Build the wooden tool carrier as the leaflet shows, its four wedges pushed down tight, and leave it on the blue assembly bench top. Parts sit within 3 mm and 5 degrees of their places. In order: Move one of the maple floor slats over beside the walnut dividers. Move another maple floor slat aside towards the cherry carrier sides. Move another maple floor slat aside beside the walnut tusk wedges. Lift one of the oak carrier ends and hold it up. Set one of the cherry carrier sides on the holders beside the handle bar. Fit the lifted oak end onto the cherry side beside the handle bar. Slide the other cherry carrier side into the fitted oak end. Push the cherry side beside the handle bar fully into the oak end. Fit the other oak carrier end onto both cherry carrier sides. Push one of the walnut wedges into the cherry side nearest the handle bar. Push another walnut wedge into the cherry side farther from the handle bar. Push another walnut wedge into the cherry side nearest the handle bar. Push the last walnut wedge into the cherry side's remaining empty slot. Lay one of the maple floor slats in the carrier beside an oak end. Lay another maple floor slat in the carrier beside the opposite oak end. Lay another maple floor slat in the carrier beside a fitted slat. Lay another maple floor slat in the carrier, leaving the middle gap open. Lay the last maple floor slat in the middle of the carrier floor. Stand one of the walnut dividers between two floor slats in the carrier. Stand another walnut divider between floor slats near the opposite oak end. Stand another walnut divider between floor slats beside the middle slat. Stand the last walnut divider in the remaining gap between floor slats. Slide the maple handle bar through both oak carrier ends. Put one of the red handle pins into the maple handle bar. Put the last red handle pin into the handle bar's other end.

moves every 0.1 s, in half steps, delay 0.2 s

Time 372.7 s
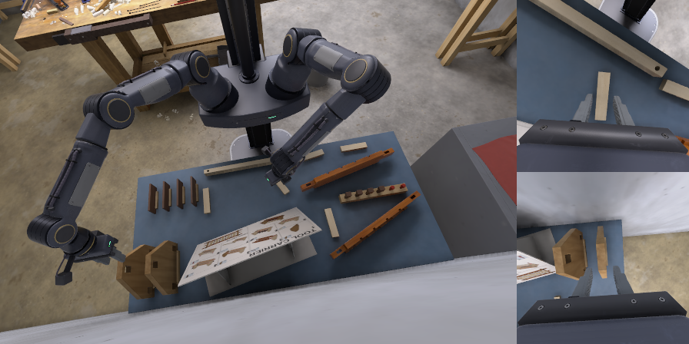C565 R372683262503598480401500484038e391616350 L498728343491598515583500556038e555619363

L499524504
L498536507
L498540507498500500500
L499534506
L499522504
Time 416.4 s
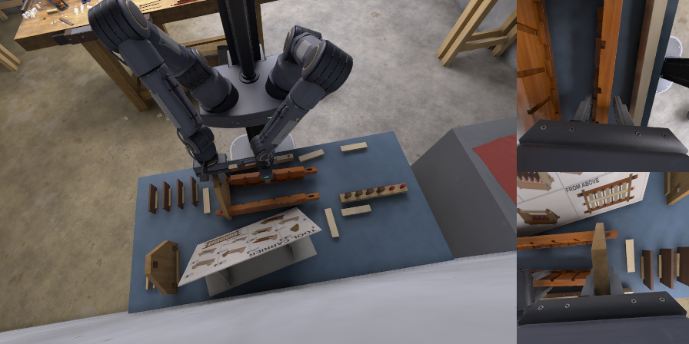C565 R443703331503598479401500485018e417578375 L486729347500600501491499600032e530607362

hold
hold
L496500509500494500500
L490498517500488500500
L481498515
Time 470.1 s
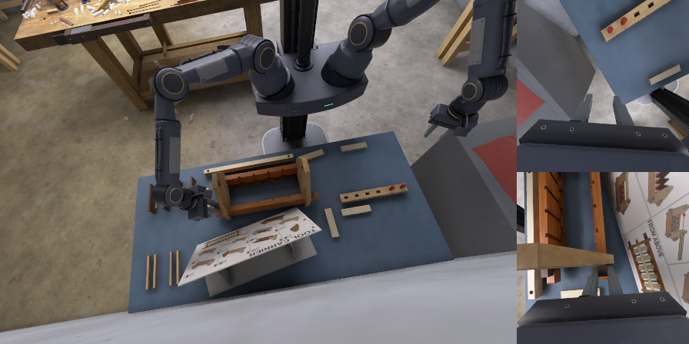C565 R440716310540592506515500401016e422628376 L634694363500600500410500545038e626582419

R503534503
R502526501
R502520501
hold
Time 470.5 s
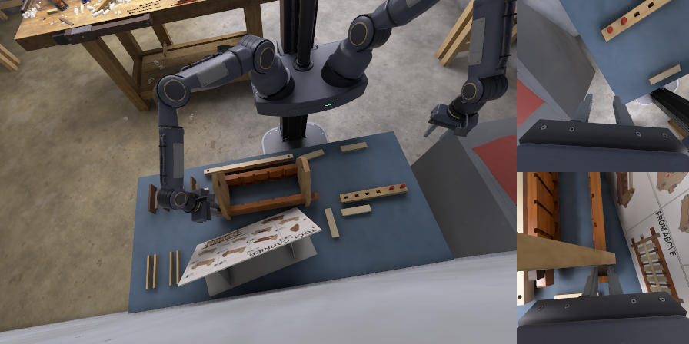C565 R440724310540592506515500401016e422632374 L634694363500600500410500545038e626582419

R501502504
hold
R501502504500500500500
hold
hold
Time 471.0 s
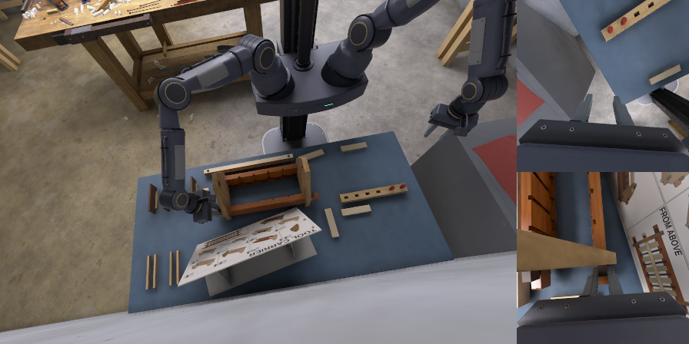C565 R440725310540592506515500401016e422633374 L634694363500600500410500545038e626582419

R503502503500500500522
hold
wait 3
R500498502
hold
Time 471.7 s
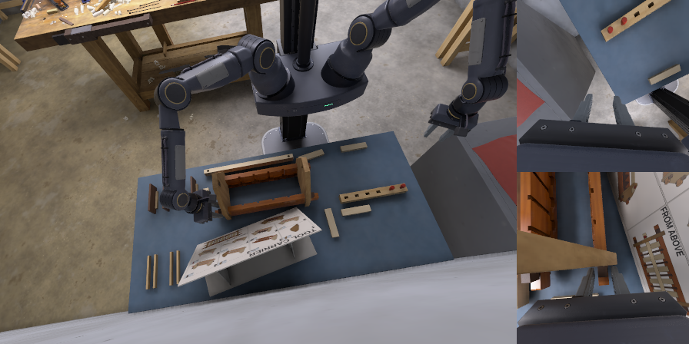C565 R440726310540591506515500401038e422633374 L634694363500600500410500545038e626582419

hold
R494486501
R485466499
R472436497
R462404495
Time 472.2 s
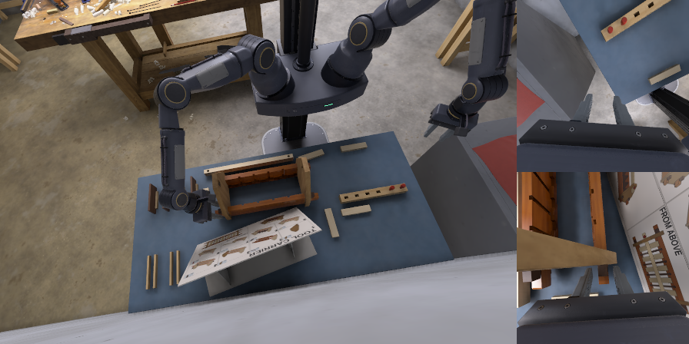C565 R439723310540592506515500401038e422631375 L634694363500600500410500545038e626582419

R459380492500502500500
R468370489500508500500
R504380483500518502500
R554396476499532506500
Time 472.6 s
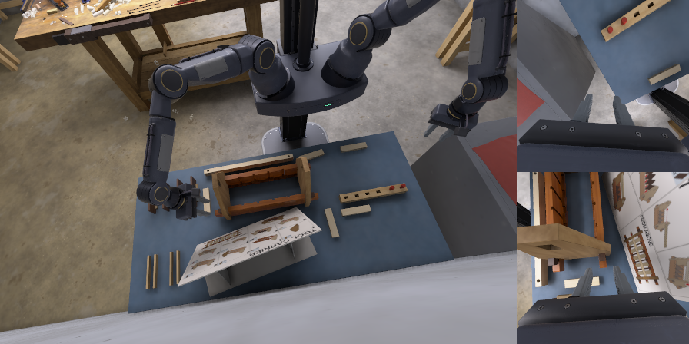C565 R431701308540592505512500401038e423622378 L634694363500600500410500545038e626582419

R600424477500544508500
R622446486500548508500
R632462494501550506500e543432514
R636474501501550506500
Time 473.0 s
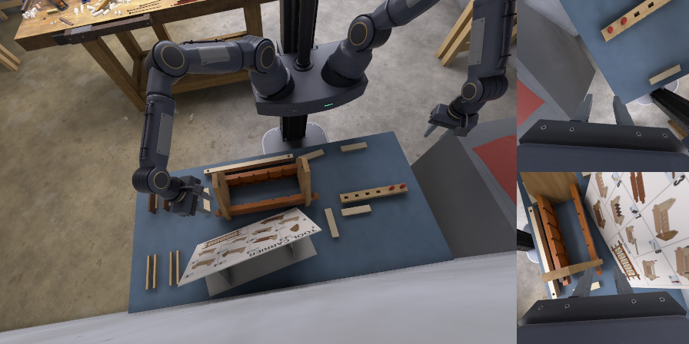C565 R444685303536593496489499401038e428610380 L634694363500600500410500545038e626582419

R638480507503548505500
R635486512503546505500
R635488514503546505500
R636492516503548505500
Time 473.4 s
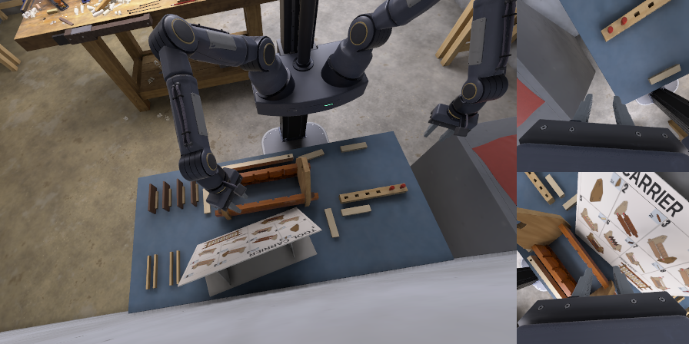C565 R472680303528595486457500410038e438596382 L634694363500600500410500545038e626582419

R637494513505548505500
R634500510505548505500
R635510504505548505500
R631522498505550505500
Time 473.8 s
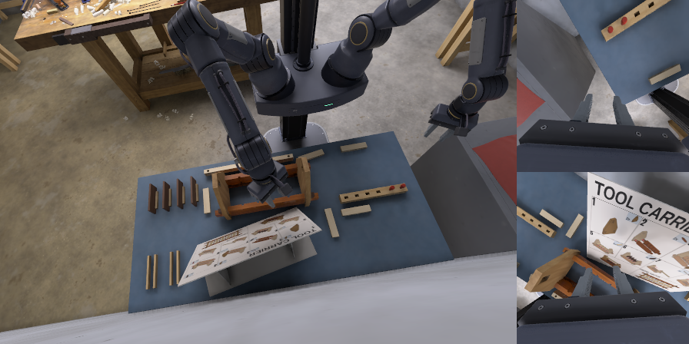C565 R504679305517597481426500432038e459587378 L634694363500600500410500545038e626582419

R631534490507550502500
R626546483507550502500
R614566478507546502500
R597586476504540501500e605578449
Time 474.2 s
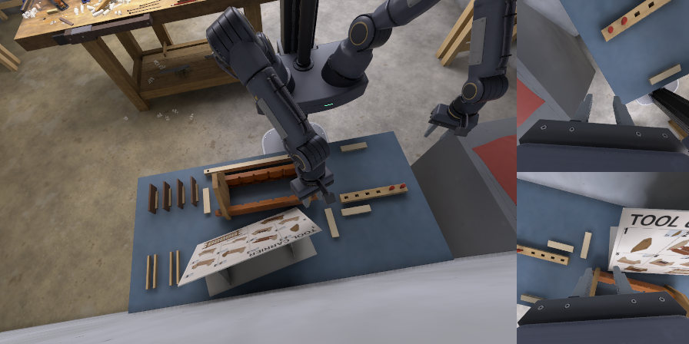C565 R527685304509598481410500457038e476589371 L635694363500600500410500545038e626582419

R569606481502530500500e581586451
R542624488502520500500
R517622494500510500500
R504614499
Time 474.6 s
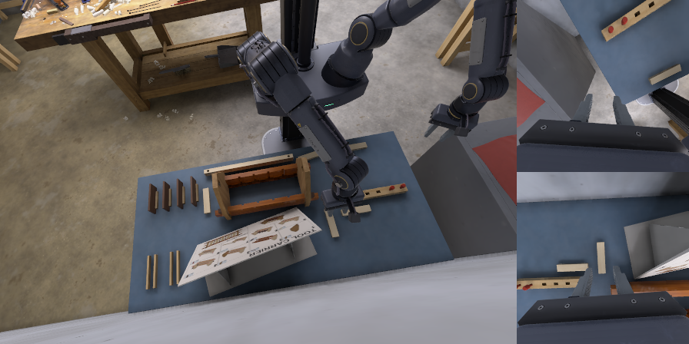C565 R547707299502599483401499483038e501608359 L635694363500600500410500545038e625582419

R498588500
R496558501500500498500
R496532501
R496512501
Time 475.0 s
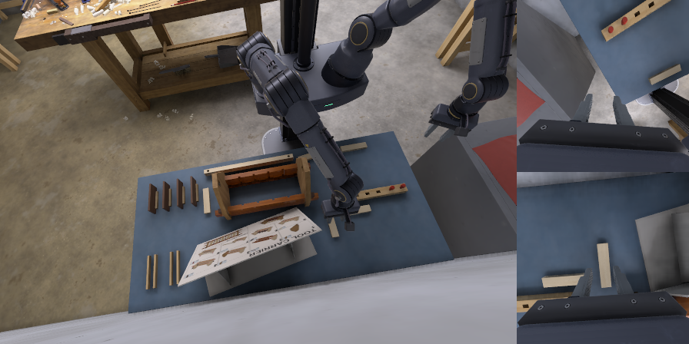C565 R548725298502598483401499485038e505618356 L635694363500600500410500545038e626582419

hold
hold
hold
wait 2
R497498503
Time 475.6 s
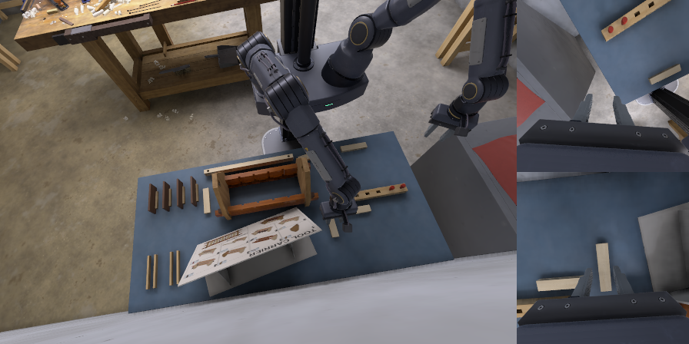C565 R547728299502598483401500485038e506621355 L635694363500600500410500545038e626582419

hold
R496500501
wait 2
R500510500
R500524498
R499536494
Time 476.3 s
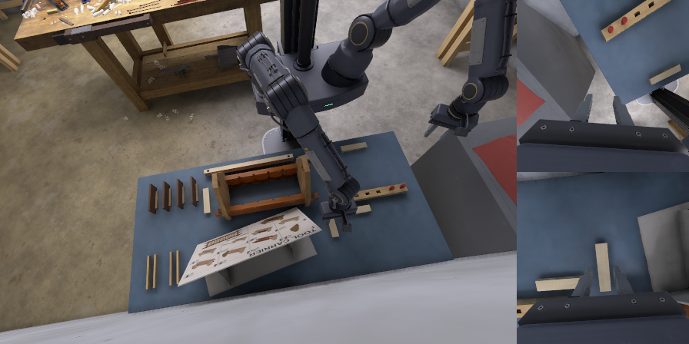C565 R547728298502598483401500485038e506621355 L635694363500600500410500545038e626582419

R498538492
R497532497500498500500
R498522499
R498510499
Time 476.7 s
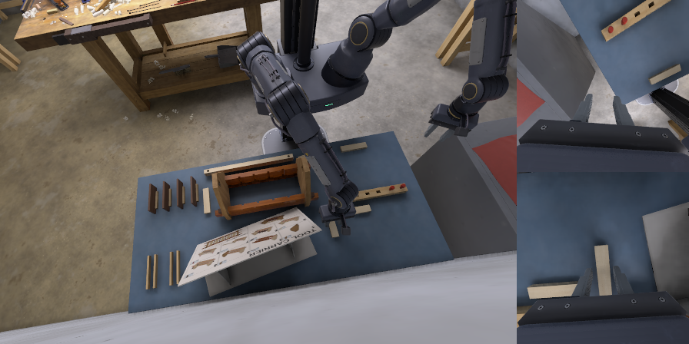C565 R547736297502599483401500485038e507628353 L635694363500600500410500545038e626582419

hold
hold
hold
R499498502500500500462
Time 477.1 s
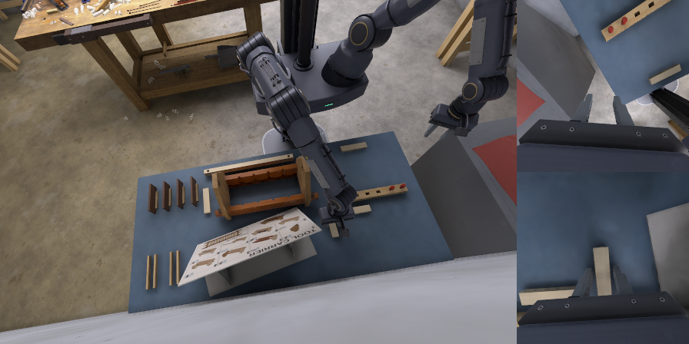C565 R547738297502599483401500484038e507629353 L635694363500600500410500545038e626582419

hold
hold
hold
hold
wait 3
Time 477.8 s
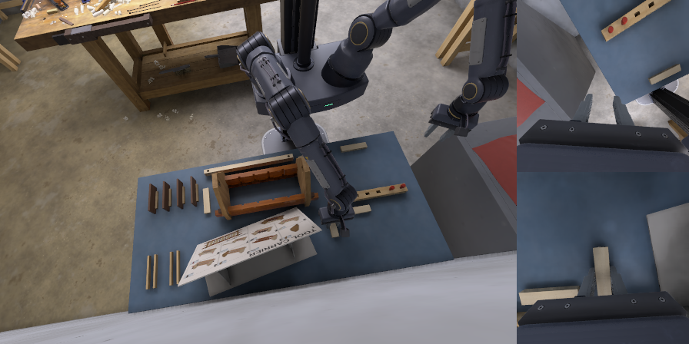C565 R547738297502599483401500484025e507629353 L635694363500600500410500545038e626582419

R498488500
R498468500
R499436502
R499404502
R497380503500500498500
R493370504
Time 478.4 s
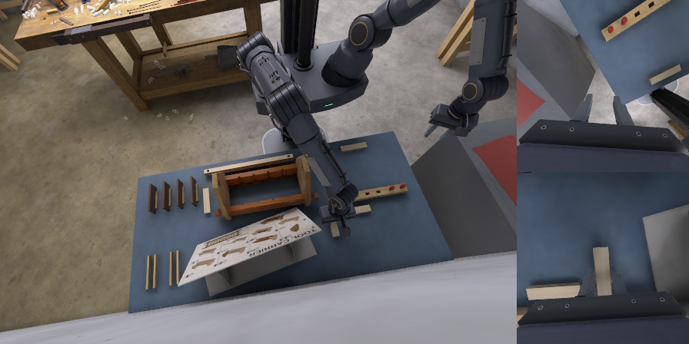C565 R547732297502599483401500484025e506625354 L635694363500600500410500545038e626582419

R480374509501500496500
R461382516504500491500e430428526
R441392529504502484500
R427404545504502483500
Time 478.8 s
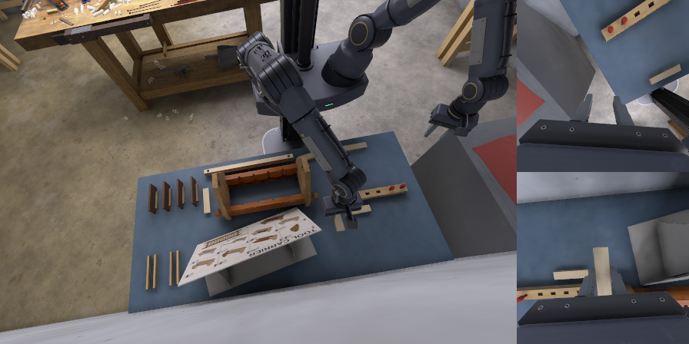C565 R545704298505598483401502484025e496604361 L635694363500600500410500545038e626582419

R421420563503500481500
R420430577503500481500
R421440588504500483500
R422448593504500483500
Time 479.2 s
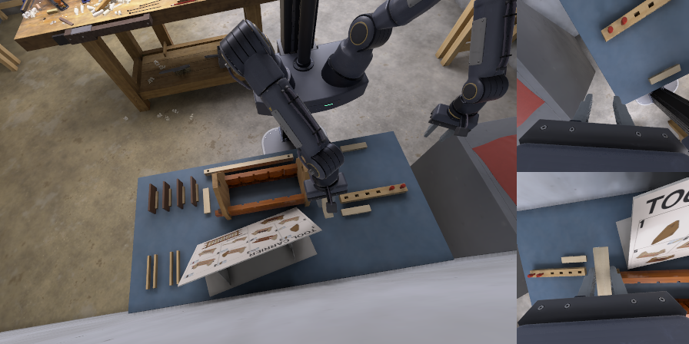C565 R532687306515598485402513484025e480592369 L635694363500600500410500545038e626582419

R427470590504500483500
R433500587504500484500
R447542571503500487500
R469584543
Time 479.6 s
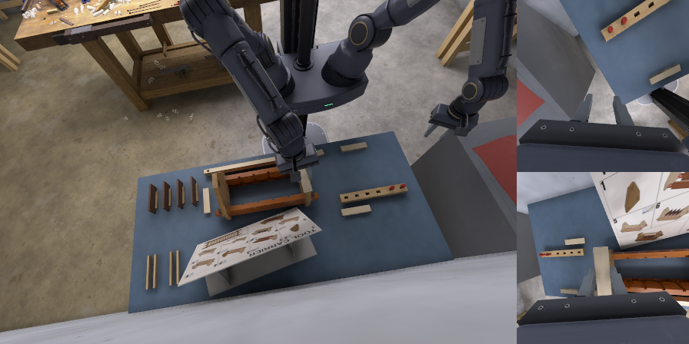C565 R517677324528595486404525485025e461580386 L635694363500600500410500545038e626582419

R486614520501500498500
R496624507
R495620505
R497600505
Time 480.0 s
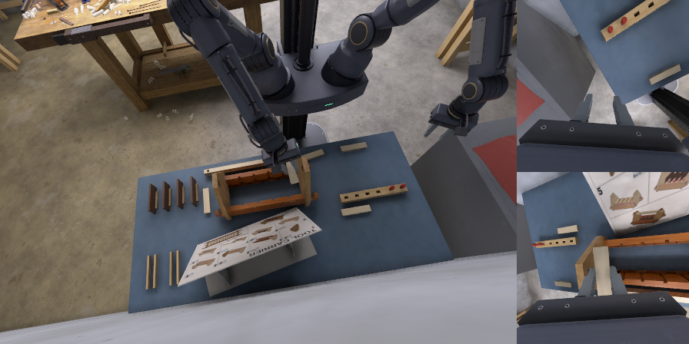C565 R510695334533594488406532485025e456586381 L635694363500600500410500545038e626582419

R499578504
R500552502
R498528500
hold
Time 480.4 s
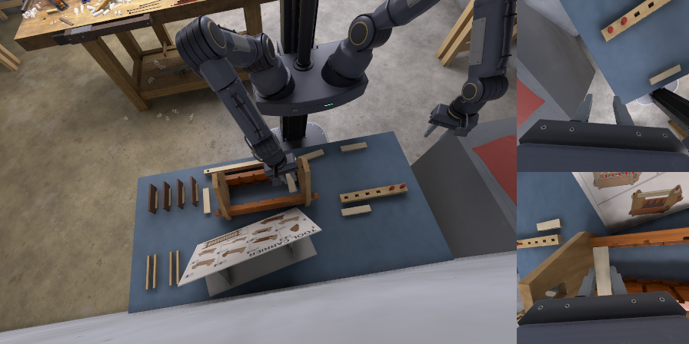C565 R510714334533593488406532485025e458594372 L634694363500600500410500545038e626582419

hold
R500498502
hold
R500504502
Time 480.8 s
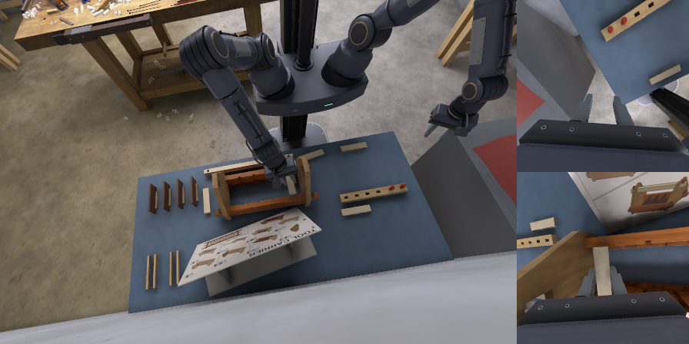C565 R509717334533594488406531485025e459596369 L634694363500600500410500545038e626582419

R499512502
R501522504
R503528503500502500500
R507536502
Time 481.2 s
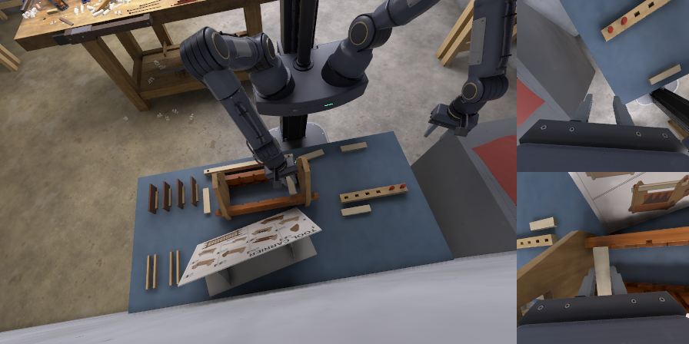C565 R510718334533594488406531485025e459597369 L635694363500600500410500545038e626582419

R509544504
R511546503
R511540503
R507530502
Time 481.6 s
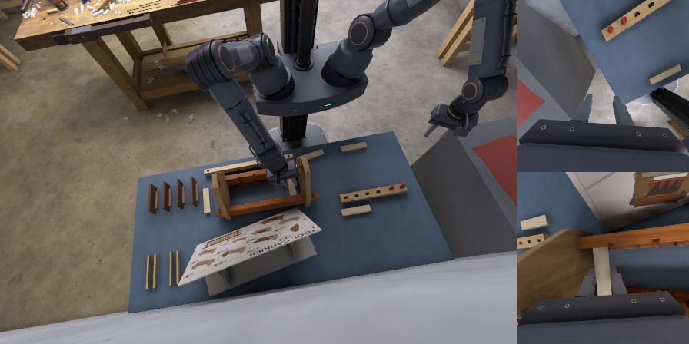C565 R511726335533594488406531486025e462602364 L635694363500600500410500545038e626582419

R501520504
R499512502
R494504501
R496502501
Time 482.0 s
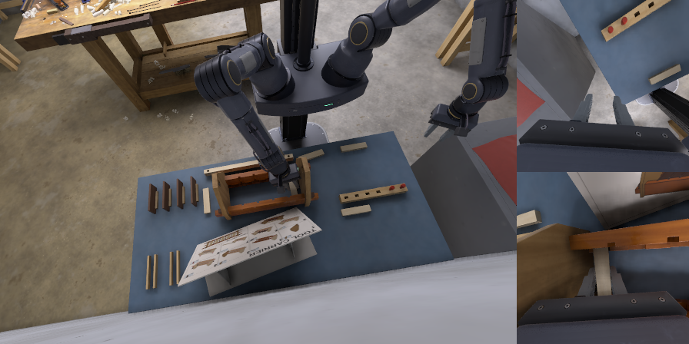C565 R512733335533594488406531486025e465608359 L635694363500600500410500545038e626582419

R498504500
R500506502
hold
hold
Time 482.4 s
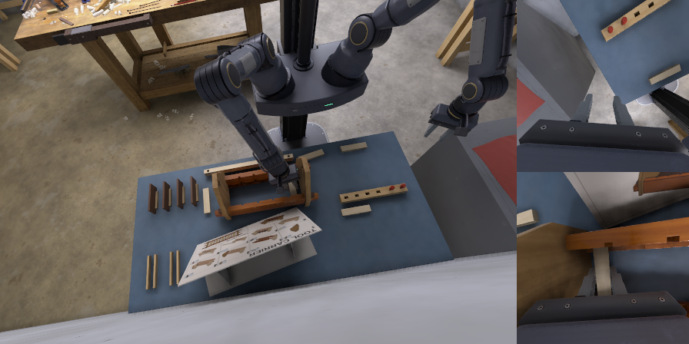C565 R512734335533594488406531486025e465608359 L635694363500600500410500545038e626582419

hold
R499500502500500500513
hold
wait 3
R500498500
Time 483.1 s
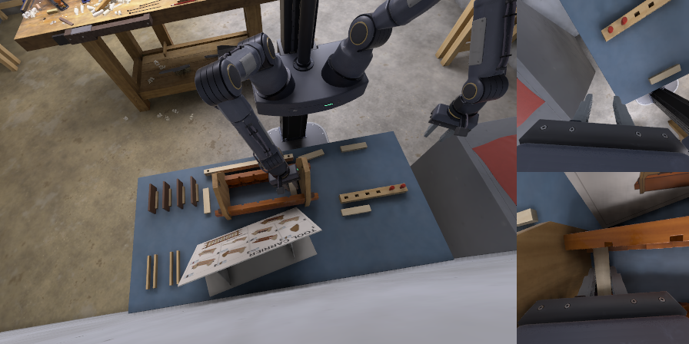C565 R512735335533594488406531486029e465609359 L635694363500600500410500545038e626582419

R497486503
R489466505
R477440508
R465418509
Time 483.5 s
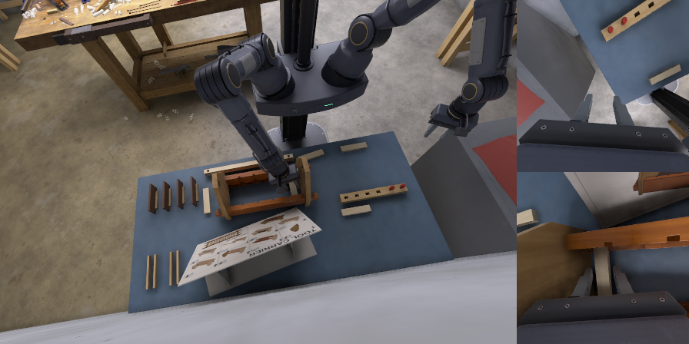C565 R512733335533594488406531486038e465608359 L635694363500600500410500545038e626582419

R450406506502500501500
R437402503503500503500
R420400495503500505500
R406402488502500510500
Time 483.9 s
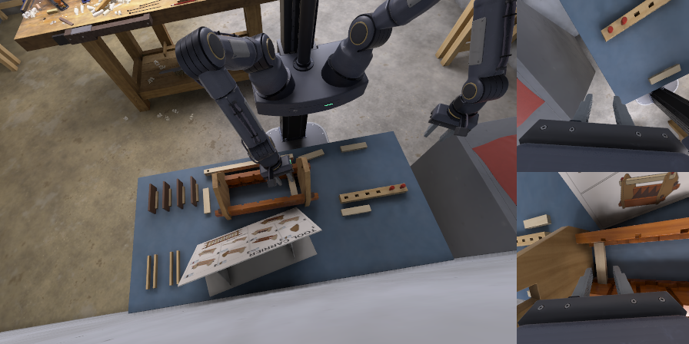C565 R504717336532594488406531486038e456597370 L634694363500600500410500545038e626582419

R397410482505498511500e463464575
R389414478505498513500e471472565
R382422473505500513500
R377430471506500515500
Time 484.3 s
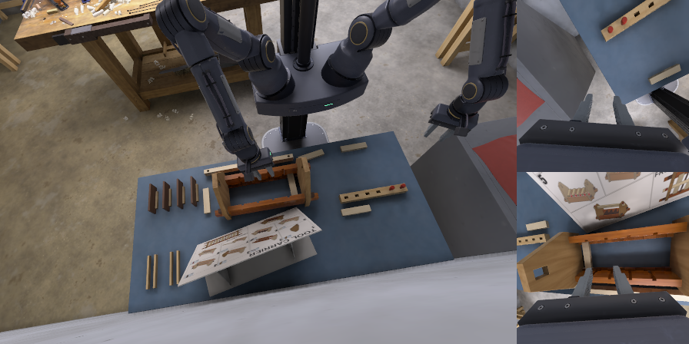C565 R481695333525596491404524486038e445584391 L634694363500600500410500545038e626582419

R375444469506498517500
R369454471507498519500
R360464475507498519500
R362474483504498517500
